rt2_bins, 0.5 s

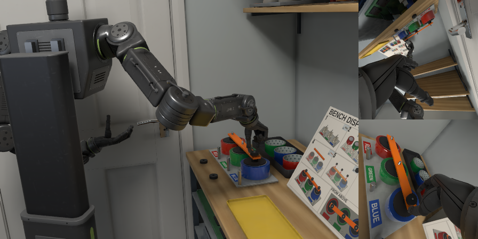R 259 -576 120, 0 1 -100, 92 -39 -1, 27, tips 12 12 105, 13 67 105, 5 37 62, -8 34 56, -18 33 50. L 251 -72 204, 28 -39 88, -1 91 41, 81, tips 13 10 103, 18 -89 104, 3 -90 105, -11 -90 102, -24 -88 86. Base. Camera -1088 -735 607, 92 29 -27, 28 -96 -7

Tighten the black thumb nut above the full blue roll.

0 131 126 114 126 127 130 203 128 132 128 128 125 128 128 128 127 128 128 128 128 128 128 128 128 128 128 128 128 0 128 128 128 128 128 128 128 128 128 128 128 128 128 128 128 128 128 128
